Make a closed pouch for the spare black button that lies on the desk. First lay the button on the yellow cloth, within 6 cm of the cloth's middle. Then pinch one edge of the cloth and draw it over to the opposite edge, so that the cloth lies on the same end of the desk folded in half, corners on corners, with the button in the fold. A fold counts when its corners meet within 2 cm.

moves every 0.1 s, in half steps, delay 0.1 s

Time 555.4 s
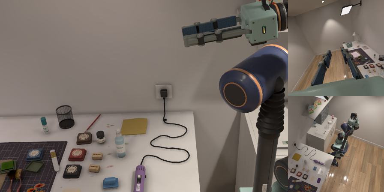C533 R522598453402517501501500600040e628662423

R521538603499502480500
R520536597499502480500
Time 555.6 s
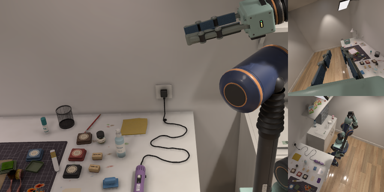C533 R525602464403525501502500600040e629659429

R521532589499500482500
R519524568500500486500
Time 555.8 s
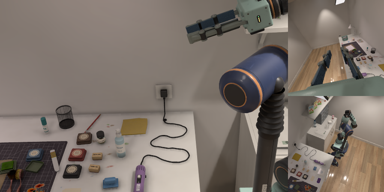C533 R527606475405531501502500600040e628656433

R512518549500502490500
R506510523501502494500
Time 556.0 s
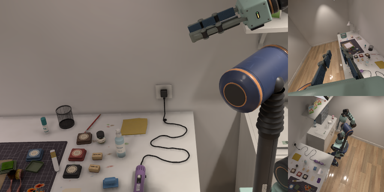C533 R529608482407536501501500600040e627653437

hold
R500500502
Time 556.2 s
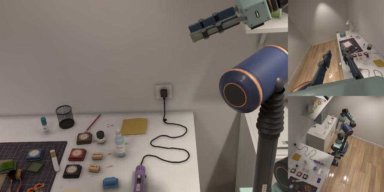C533 R529609484407537502502500600040e626653439

hold
R500502502
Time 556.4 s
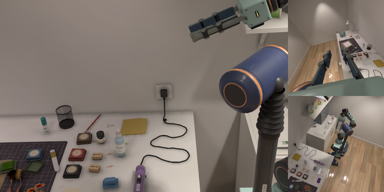C533 R529609484407537502502500600040e626653439

R500514514
R497532528500500498500
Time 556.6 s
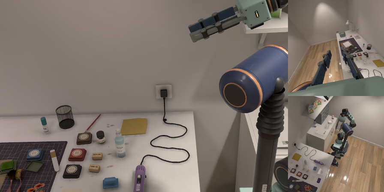C533 R529609484407537502502500600040e626653439

R496550546499502496500
R496562560499502496500
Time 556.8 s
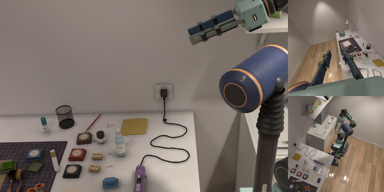C533 R529614488408538502502500600040e626653439

R496574570501502496500e509500506
R495580576501502494500e509498510
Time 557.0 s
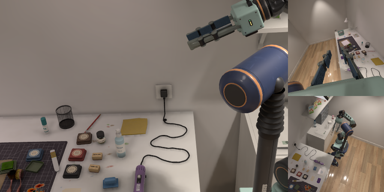C533 R528621495408539502503500600040e627653438

R495580574499502494500
R495582576499504494500
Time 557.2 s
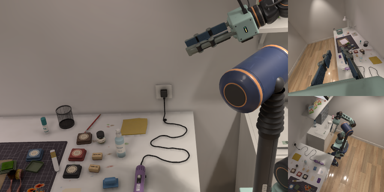C533 R528630503409541503503500600040e628653439

R495582576499504494500
R497580577499504494500
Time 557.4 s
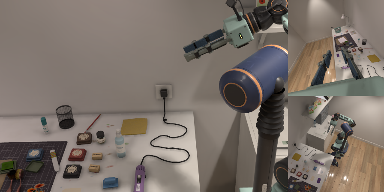C533 R527639512410543503504501600040e628652441

R497582577499502492500
R497582577501502492500
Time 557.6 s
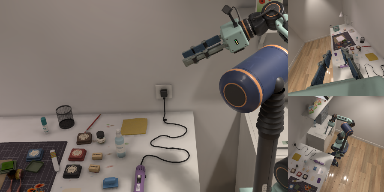C533 R526648520411545504505501600040e626651444

R495582576501504494500
R495582578499504494500
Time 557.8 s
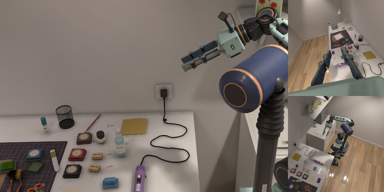C533 R526657528412547504505501600040e624649448

R497580577499504494500
R497582577499504494500
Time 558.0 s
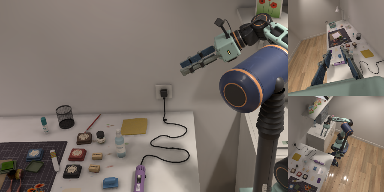C533 R525666537413549505506501600040e622647452

R497582575501502494500
R497582577501502494500
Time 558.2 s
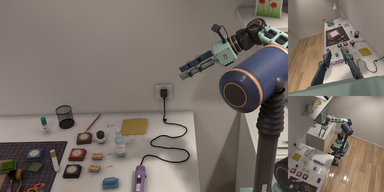C533 R525675545414551505507501600040e619646458

R497580577499504494500
R497580575499504494500
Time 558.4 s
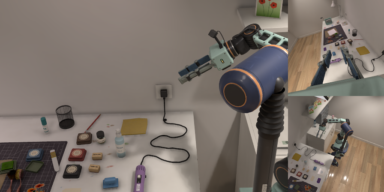C533 R525684553415552506507501600040e615644465

R497582577501504494500
R497582577501504494500
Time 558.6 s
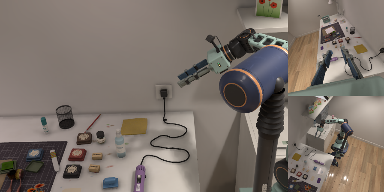C533 R524693562416554507509501600040e611644472

R497580577501504494500
R497580577501502494500
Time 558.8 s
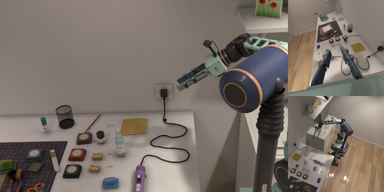C533 R524702570418556507509501600040e607644480

R497582577499502494500
R497582577499504494500
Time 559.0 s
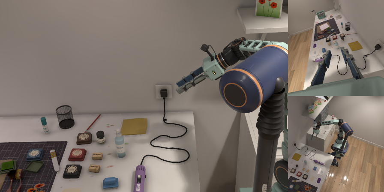C533 R523711578419558507510501600040e603645489

R499580577501504494500
R499580577501504496500
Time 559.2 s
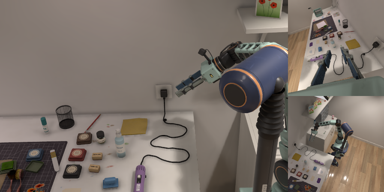C533 R523720587420560508511501599040e599647498

R497582577501504496500
R497580575501504494500e465542575
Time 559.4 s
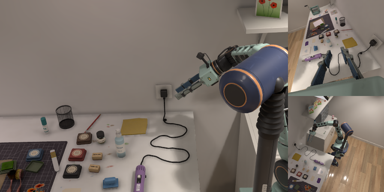C533 R523729595421561508511501599040e595651507

R497578575501504494500
R497580577501504494500
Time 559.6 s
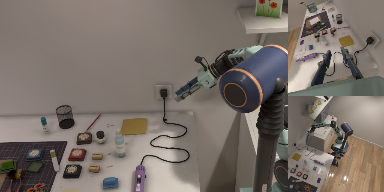C533 R522737603423563509512501599040e592656516

R499580579501504494500
R499580577
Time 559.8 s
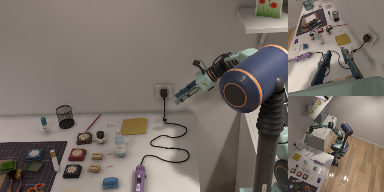C533 R522746612424565509513501599040e589662524

R497580577501504496500
R499580577501504494500
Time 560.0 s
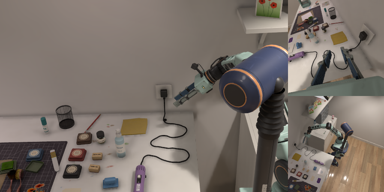C533 R522755620425566509513501599040e586669533

R498574573501504494500
R499568567501504496500
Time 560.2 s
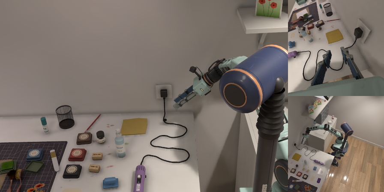C533 R522764628427568510514501599040e585677540

R499552553
R500538538502502498500
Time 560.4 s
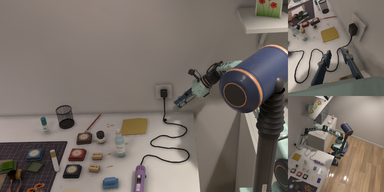C533 R522771635428569510515501599040e583686546

R499516520502502498500
R499504506
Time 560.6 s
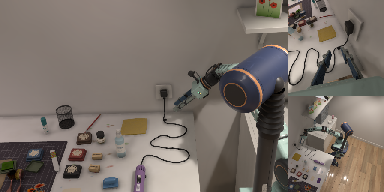C533 R522775638429569511515500599040e583692550

hold
hold
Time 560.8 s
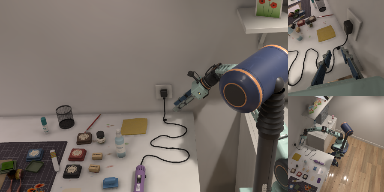C533 R522775639429569511516500599040e583692550

hold
hold
R489512504500500500487
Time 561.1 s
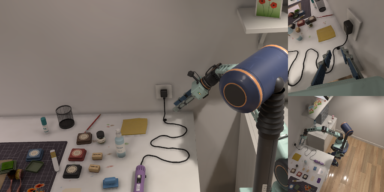C533 R522775638429569511516500599040e583692550

R476528508
R466544510498500498500
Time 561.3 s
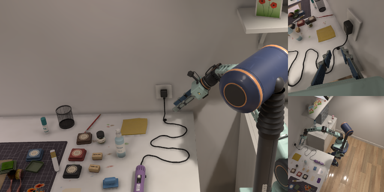C533 R521776639429569511516500599039e582693550

R463548514
R465544512500500498500
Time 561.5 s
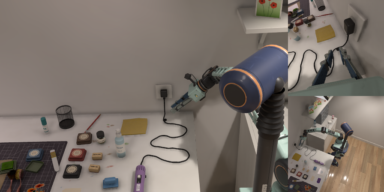C533 R517780640429570511516500599027e581697552

R472534509
R485516504
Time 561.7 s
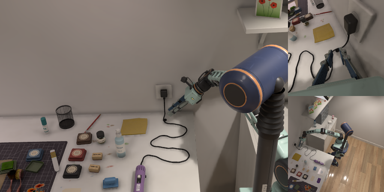C533 R513785641430571510515501599027e579703554

R496506501
hold
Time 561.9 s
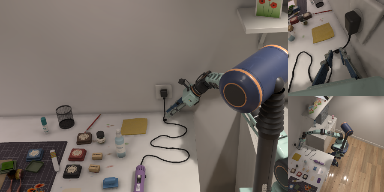C533 R511788642430571511515501599027e578706554

hold
R500514502
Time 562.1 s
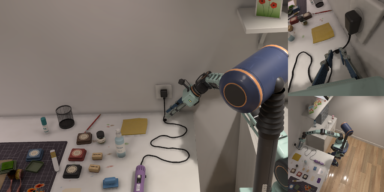C533 R511788642430571511516500599027e578705554

R499528504
R497536504
